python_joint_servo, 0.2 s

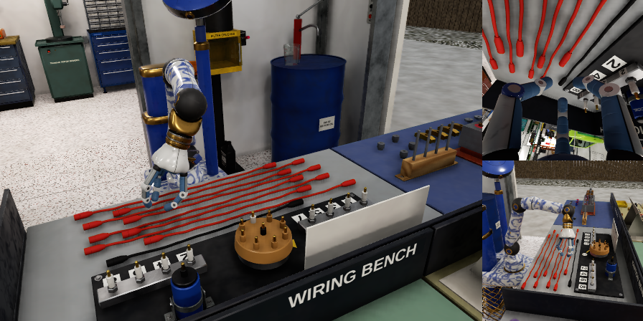R joints -1 11 -11 86 -24 77 -4, 489 -177 116, 5 -45 -89, 100 -2 6, 37, tips 0 -27 146, 23 14 146, -23 13 147. Torso joints 314. Base. Camera 1258 -283 592, -82 36 -45, 42 91 -4
arm.servo_j([-0.010, 0.185, -0.194, 1.496, -0.424, 1.348, -0.069])
arm.gripper.move(0.037)
arm.move_thumb(0.000, -0.027, 0.146)
arm.move_index(0.023, 0.014, 0.146)
arm.move_middle(-0.023, 0.013, 0.147)
torso.move(0.314)
base.move(0.000, 0.000, 0.000)

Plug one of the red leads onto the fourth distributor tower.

arm.servo_j([-0.010, 0.185, -0.194, 1.484, -0.423, 1.359, -0.074])
arm.gripper.move(0.038)
arm.move_thumb(0.000, -0.027, 0.147)
arm.move_middle(-0.024, 0.014, 0.146)
torso.move(0.288)
